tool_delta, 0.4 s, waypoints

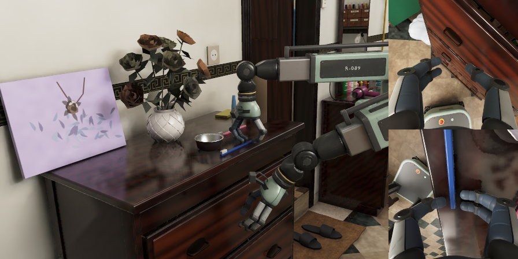R 166 412 1283, 2 100 -2, -76 3 65, 24, tips 0 -21 129, 12 20 130, -12 20 130. L 117 541 1003, -62 77 15, 3 -17 99, 45, tips 0 32 145, 12 -30 147, -12 -30 147. Camera 1360, -1 27 96, 100 5 0

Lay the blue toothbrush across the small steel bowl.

R499500502500500501491t500505500i500496500m500496500 L499500500500500500501t500500500i500500500m500500500
